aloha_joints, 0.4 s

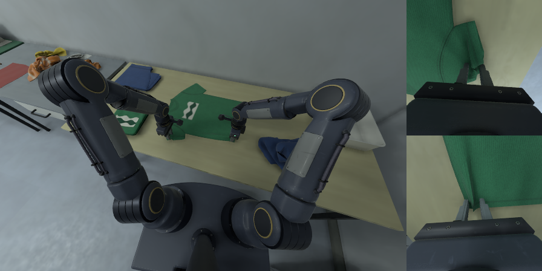R joints -4 48 13 100 -43 45 -35, 467 -102 14, 1 0 -100, 99 -15 1, 25. L joints 9 35 0 110 -34 37 -80, 430 265 15, 0 0 -100, -99 16 0, 25. Torso joints 447. Base. Head 8 58. Camera 41 10 687, 52 7 -85, 14 -99 0
[0.158, 0.611, 0.000, 1.917, -0.602, 0.645, -1.395, 0.23, -0.062, 0.837, 0.223, 1.754, -0.753, 0.792, -0.604, 0.23, 0.447, 0.000, 0.000, 0.000, 0.141, 1.011]

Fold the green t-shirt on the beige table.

[0.161, 0.615, 0.000, 1.916, -0.602, 0.642, -1.396, 0.23, -0.062, 0.840, 0.221, 1.753, -0.753, 0.791, -0.604, 0.23, 0.447, 0.000, 0.000, 0.000, 0.142, 1.011]
